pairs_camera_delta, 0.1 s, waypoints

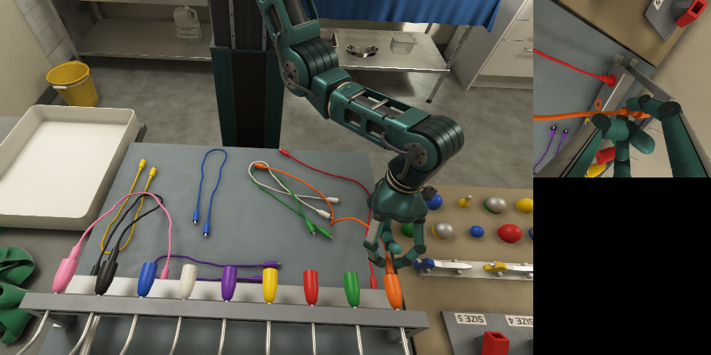R 224 153 562, -5 96 28, -1 28 -96, 23, tips 0 30 107, 13 8 149, -12 7 149. Base. Camera 1526, 3 -61 -79

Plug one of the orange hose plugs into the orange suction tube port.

position x=+0 y=+2 z=-2 rotation rx=-0.6 ry=-0.4 rz=-0.3 grip=+18 thumb thumb_x=+0 thumb_y=+0 thumb_z=+0 index index_x=+12 index_y=+7 index_z=-2 middle middle_x=-13 middle_y=+7 middle_z=-2 | base forward=+0 left=+0 turn_left=+0.0
